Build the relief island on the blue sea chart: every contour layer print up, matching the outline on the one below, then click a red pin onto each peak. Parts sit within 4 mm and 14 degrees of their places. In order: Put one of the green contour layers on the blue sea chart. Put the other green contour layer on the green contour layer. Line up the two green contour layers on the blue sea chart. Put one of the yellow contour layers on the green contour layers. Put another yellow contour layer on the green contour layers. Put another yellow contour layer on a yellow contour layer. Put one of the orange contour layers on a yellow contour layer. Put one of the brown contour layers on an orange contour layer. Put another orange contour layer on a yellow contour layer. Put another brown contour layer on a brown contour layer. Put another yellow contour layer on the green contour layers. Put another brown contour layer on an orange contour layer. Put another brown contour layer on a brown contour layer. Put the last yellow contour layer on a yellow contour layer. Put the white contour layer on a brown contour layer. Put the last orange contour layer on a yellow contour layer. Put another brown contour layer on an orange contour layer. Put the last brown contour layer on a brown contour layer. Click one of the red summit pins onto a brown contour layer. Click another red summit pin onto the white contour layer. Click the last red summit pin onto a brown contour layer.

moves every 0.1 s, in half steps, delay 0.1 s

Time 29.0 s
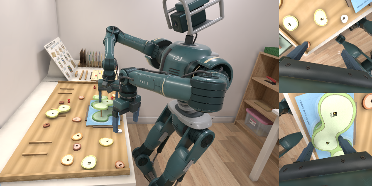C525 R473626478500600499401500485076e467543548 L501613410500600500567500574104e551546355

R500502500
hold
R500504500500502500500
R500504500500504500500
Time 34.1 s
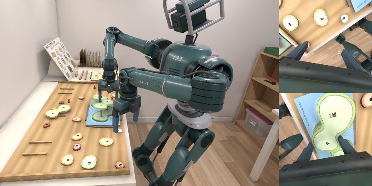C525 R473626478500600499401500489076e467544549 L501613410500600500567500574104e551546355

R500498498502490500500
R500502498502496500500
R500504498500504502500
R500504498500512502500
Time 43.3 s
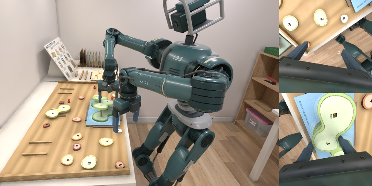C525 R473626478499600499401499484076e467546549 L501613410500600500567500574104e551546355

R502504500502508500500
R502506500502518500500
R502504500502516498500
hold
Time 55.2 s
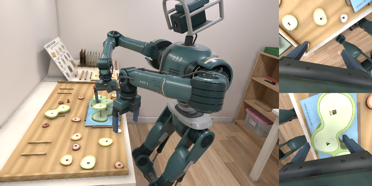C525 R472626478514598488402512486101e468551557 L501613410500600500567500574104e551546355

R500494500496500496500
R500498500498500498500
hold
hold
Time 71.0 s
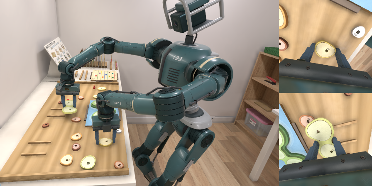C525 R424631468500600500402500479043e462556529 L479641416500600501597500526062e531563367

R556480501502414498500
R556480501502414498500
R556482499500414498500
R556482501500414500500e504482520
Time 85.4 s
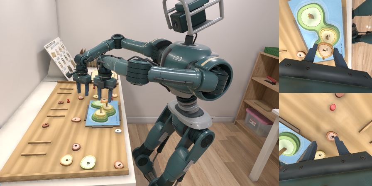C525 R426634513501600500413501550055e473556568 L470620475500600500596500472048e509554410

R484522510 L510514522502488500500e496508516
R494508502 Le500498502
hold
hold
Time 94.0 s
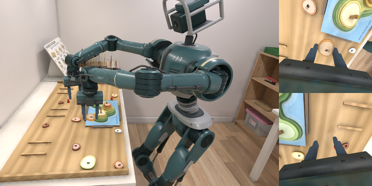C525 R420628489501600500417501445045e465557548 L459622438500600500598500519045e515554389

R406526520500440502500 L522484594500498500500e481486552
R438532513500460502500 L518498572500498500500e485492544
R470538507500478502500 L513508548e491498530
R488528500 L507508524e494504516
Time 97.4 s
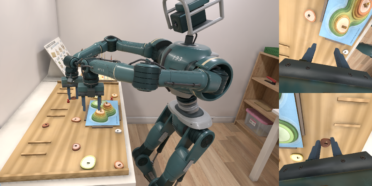C525 R424629488499600500406499465031e465556549 L458615440500600500597500523055e515551391

R613476471500588498500 L496494490
R611476472500588498500 L500500498
R611476472500586498500
R605480472500580498500
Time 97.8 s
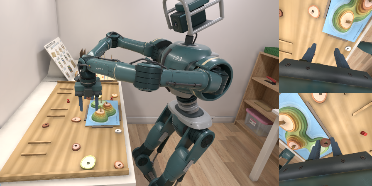C525 R448624483500600500404500528031e467551554 L457613436500600500597499523055e515550390

R593486474500572498500
R574498480500558498500
R552508487500542500500e496492484
R528510493500522500500
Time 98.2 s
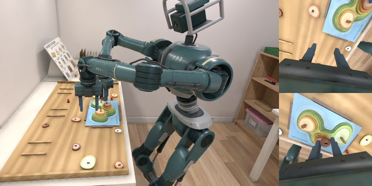C525 R468621478500600500431500572031e467549551 L457613436500600500597500523055e516550390

hold
hold
hold
hold
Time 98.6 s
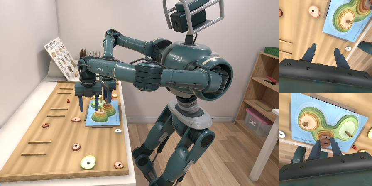C525 R471622477500600500438500579031e466548550 L457614436500600500597500523055e515550390

R500506500
R500514500
R500518498
R498514498
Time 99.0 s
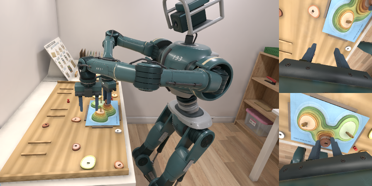C525 R471624477500600500438500579031e466549550 L457613436500600500597500523055e515550390

R500508500
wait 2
R500500500
hold
R500506500
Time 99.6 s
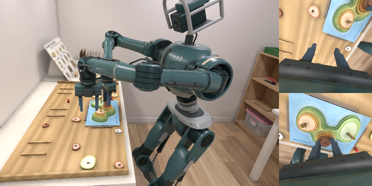C525 R471626477500600500438500578031e466550549 L457613436500600500597500523055e515550390

R500510500500500500510
hold
hold
hold
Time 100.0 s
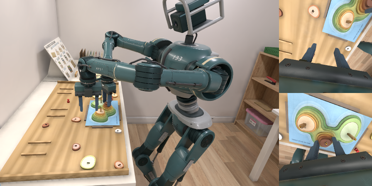C525 R471627477500600500438500579041e466551549 L457613436500600500597500523055e515550390

hold
R500488500
R500472500
R500454500
R500446500
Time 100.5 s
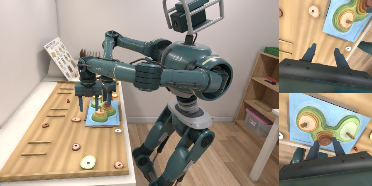C525 R471624477500600500438500578041e466549550 L457613436500600500597500523055e515550390

R500452500
R500464500
R500480500
R500494500
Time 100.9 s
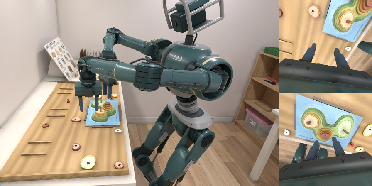C525 R471614477500600500438500578041e467545551 L457613436500600500597500523055e515550390

hold
hold
B500500499
B500500489
B500501473
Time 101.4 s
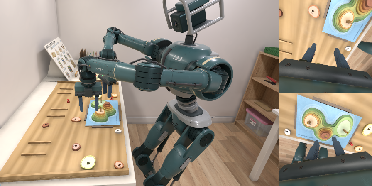C525 R471614477500600500438500579041e467545551 L457613437500600500597500523055e515550390

B501501455
B502501444
B502501440
B502501443
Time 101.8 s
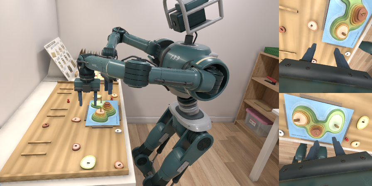C525 R471614489500600500448500585041e476545563 L452613450500600500599500511055e505550397

B501501454
B501501471
hold
hold
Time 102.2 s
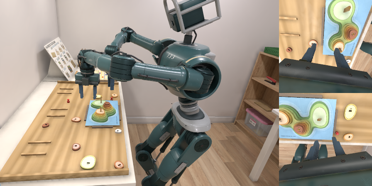C525 R473614503500600500460500592041e488545575 L449613467501600500600499497055e494550407

hold
hold
hold
R480500508500506500512 L504506480500502500514
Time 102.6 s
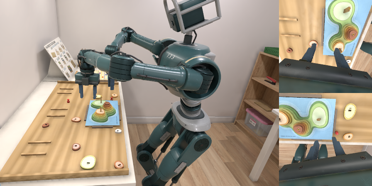C525 R473614502500600500460500592041e488545575 L449613467500600500600500497055e493550406

R456500517500512500500 L509512456
R429500526500520500500 L516520430500502500500
R409500532500528500500 L520524412500504500500
R391500540500532500500 L524528393500506500500e538506405
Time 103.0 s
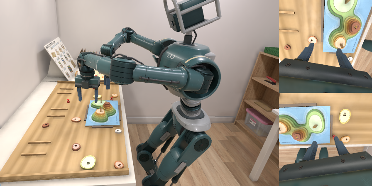C525 R464614505500600500468500595053e488546576 L451616458500600500600500496069e495551398

R381500545500534500500 L527532381500506500500e548508401
R377500547500536502500 L529532377500506500500e554506407
R377500547500536502500 L529534379500508498500
R385500543500534502500 L527532379500508498500
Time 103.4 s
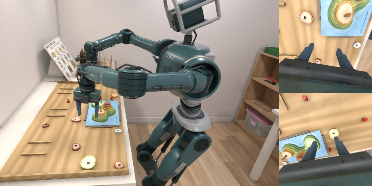C525 R439614514501600500493500600053e486548573 L456622434499600500600501491069e505553378

R399500538500530502500 L529532377500506498500
R423498530502522502500 L529532377500506500500e571512432
R444498521500516502500 L527532379500506500500e569510442
R470500511500510502500 L526530389498506500500e561512455
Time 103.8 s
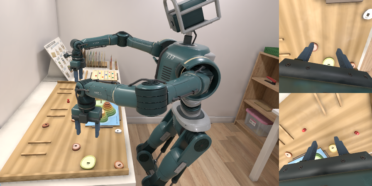C525 R418614523501600500515500599053e481551563 L462629407500600501599500486069e520557361

R490502502 L524528401498504500500e553512465
L516526426500504500500e538506477
L511524450e522506488
L505514476e510508494
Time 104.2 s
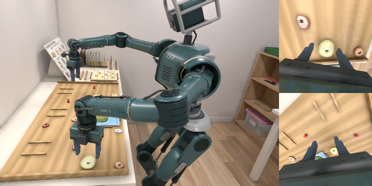C525 R414614524500600499519501598053e480552560 L467635387500600501598501482069e531559353

hold
L500500500
hold
hold
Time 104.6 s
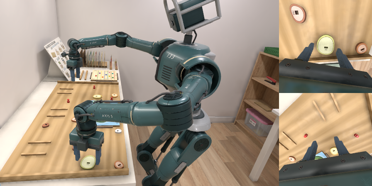C525 R414614524500600500519500598053e480552560 L467637383500600501598500482069e533560352

hold
R498500500
hold
R498500498
hold
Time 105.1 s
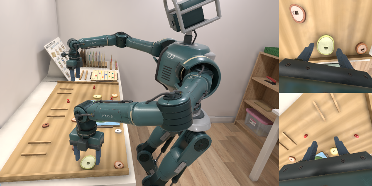C525 R413614524500600499519501598053e480552560 L467637384500600501598500482069e533560352

hold
hold
L500512500500504500500
L500524502500508500500
L500522502
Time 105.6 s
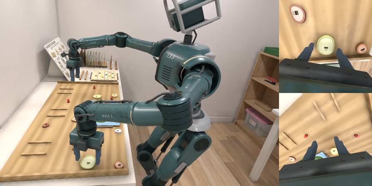C525 R413614524500600499519501598053e480552560 L467638384500600501598500481069e533560353

L500512500498502500474
L500506498
L500502500
hold
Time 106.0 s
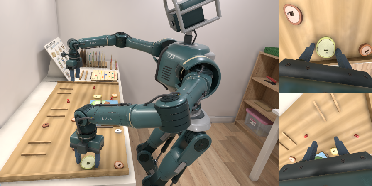C525 R413614524500600499519501598053e480552560 L467641384500600500598500478060e532561353

hold
hold
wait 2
L498484510500496500500
L499468526500488500500
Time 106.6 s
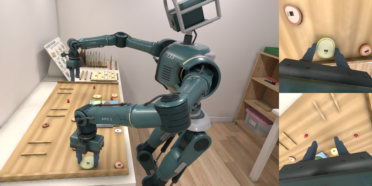C525 R413614524500600499519501598053e480552560 L467641384500600500598500478055e532561353

L495462558500474500500
L492466586500462500500e461482525
L490464608500452500500e445480537
L491462622502446500500e439482545
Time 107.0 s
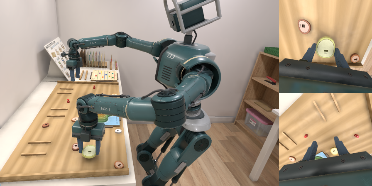C525 R413614524500600500519500598053e480552560 L466634395499600500600501496055e527558356

L491462626502444500500e435484553
L491462626502444500500e435482561
L491462626502442500500e437480567
L491462624500442500500e440480575
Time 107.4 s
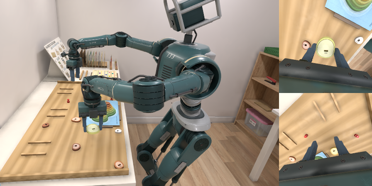C525 R413614524500600500519500598053e479552560 L465626422500600500593500536055e514554367

L491464626500442500500e440480587
L491468628500442500500e446480593
L489480628502442500500e452488597
L489494630502440500500e456498607
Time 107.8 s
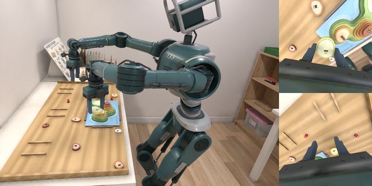C525 R413614524500600500519500598053e480552560 L463618449500600500570500572055e501550385

L489502630502440500500e463504615
L491506630500442502500e473506619
L493508620500446502500e482512612
L492510604502452502500e490514602
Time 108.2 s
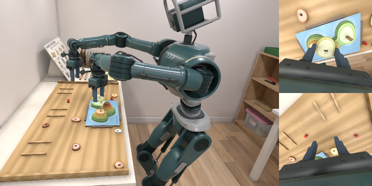C525 R413614524500600500519500598053e480552560 L461618477501600500533500594055e493550410

L492516576502464502500e498514576
L495522548502476500500
L496516522
L498506506
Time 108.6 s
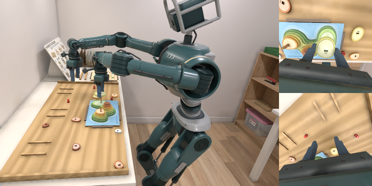C525 R413614524500600500519500598053e480552560 L460621494501600500506500600055e492553427

L500502498500500502500
L500500498
hold
hold
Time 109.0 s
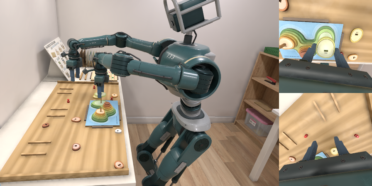C525 R413614524500600499519501598053e480552560 L460622495500600501504499600055e492554428

hold
hold
L498500498
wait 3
L500508500
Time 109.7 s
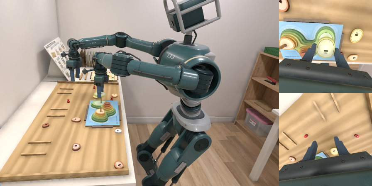C525 R413614524500600500519501598053e480552560 L459622495500600501504499600055e492554428

L500516500
L502518500
L502514500
L500508500
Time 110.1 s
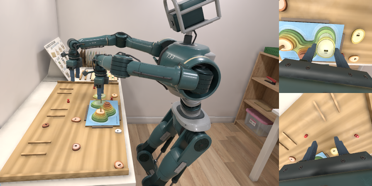C525 R413614524500600499519501598053e480552560 L460625495500600501504499600055e492555428

hold
hold
hold
L500516500
L500532500
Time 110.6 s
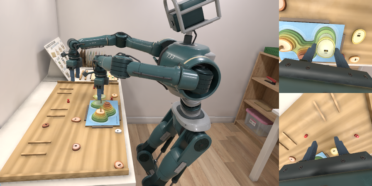C525 R413614524500600499519501598053e480552560 L460626495500600501504499600055e492556428

L500538500
L500534500
L500526500
L500516500500500500511
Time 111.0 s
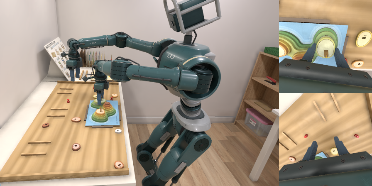C525 R413614524500600500519501598053e480552560 L460634495500600501504499600055e492560429

L500508500
hold
hold
L500498500
Re500500500 L500480500e500482500
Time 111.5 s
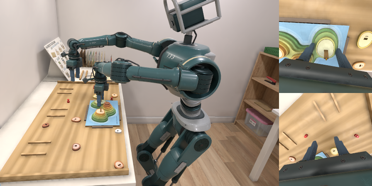C525 R413614524500600499519501598053e480552560 L460635495500600501504499600066e492562429

L500458496500498500481
L498434484500492500500
R502500496 L497424466500482500500
R506506482 L494442428500464500500
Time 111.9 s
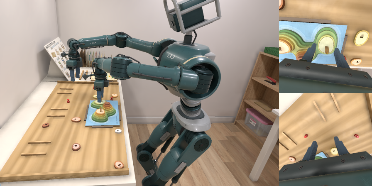C525 R413614524500600499519501598053e480552560 L460627494500600501502499600051e492556427

R511512464 L494470394500446500500e508464404
R517518442 L491486378500438498500e516470396
R522524423 L493490376500438498500
R528528409 L493492376500438500500
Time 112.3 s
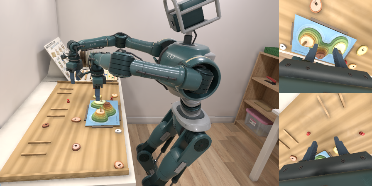C525 R416616516500600500519500598053e479553557 L458618474500600501467499594047e493548408

R530532399e487504448 L491492374500436500500
R532532395 L491494374500436498500
R532532395 L493494376500438498500e542488421
R532534397 L493494376498438500500
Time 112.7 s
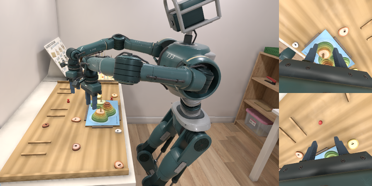C525 R422622496500600500519500598053e476554547 L456616447500600501428499569047e501546387

R532532397 L493492376498436500500
R532532395 L491492376500436500500
R530532395 L491492378500438500500e545498447
R528530405 L493494386500444498500e541496457
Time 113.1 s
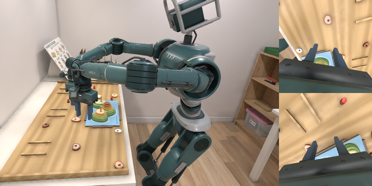C525 R429629473500600500519500598053e475558531 L454615420500600501404499528047e511545372

R524528417500498500500 L494494400500450500500
R519526440 L494496422498460500500
R513524458 L497496444498472500500
R506514480 L497498472498486500500
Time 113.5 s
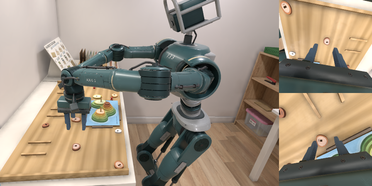C525 R435636456501600500518500598053e477564515 L453614399500600501400500491047e519545364

R502506494 L500500492
L500500500500500500500
hold
R500502500
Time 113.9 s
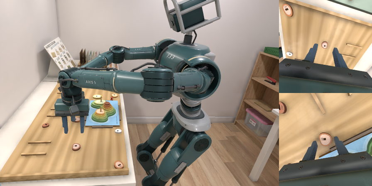C525 R436638453500600500518500598053e478565513 L453613395500600500401500485047e520546363

R500512502500504500500
R500522502500506500500
R500520500500504500500
R500512500500502500474
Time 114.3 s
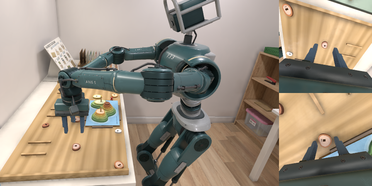C525 R436640453500600500520500598053e478566513 L453613395500600501401500485047e520546363

R500506500
hold
hold
hold
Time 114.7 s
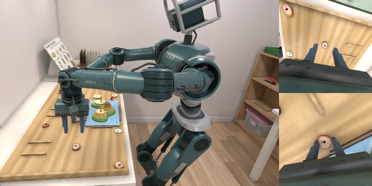C525 R436642453500600500521500598039e478567512 L453613395500600501401500485047e520546363

hold
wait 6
R506486502500490500500
R512472504500476500500
R520464506500456500500
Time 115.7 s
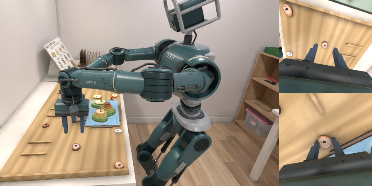C525 R436641453500600500519500598038e478567513 L453613395500600501401500485047e520546363

R530466505500438500500
R538464507500422500500
R542460509500414500500
R544458509500412498500
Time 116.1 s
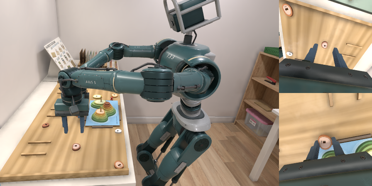C525 R442633455500600499475500597038e476561520 L453613395500600501401500485047e520546363

R544458509502412498500
R542458507500410500500
R542460507500410500500
R544468509500408498500
